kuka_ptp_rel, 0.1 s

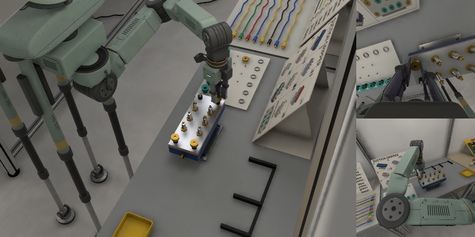R joints -86 104 68 115 68 103 155, 589 173 969, 0 0 -100, -16 -99 0, 23. Torso joints 604. Base. Camera 1073 -720 2029, -39 53 -75, 85 52 -8

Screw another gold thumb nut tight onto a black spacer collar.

PTP_REL {A1 0.23, A2 -0.46, A3 -0.26, A4 0.03, A5 0.26, A6 0.46, A7 2.88}
GRIP(37.2)
